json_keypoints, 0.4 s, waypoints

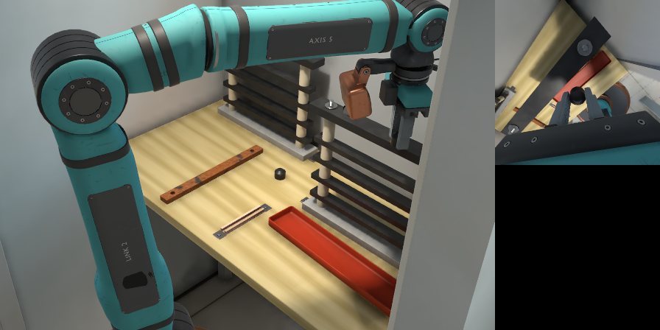R 496 -186 317, 0 1 -100, -57 -82 -1, 27. Camera -393 -704 945, 57 59 -57, 72 -69 0
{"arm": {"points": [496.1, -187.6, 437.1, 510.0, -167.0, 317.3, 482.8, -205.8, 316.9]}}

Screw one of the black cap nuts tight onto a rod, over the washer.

{"arm": {"points": [538.2, -253.9, 443.8, 550.9, -239.6, 323.9, 526.5, -267.9, 323.7]}}
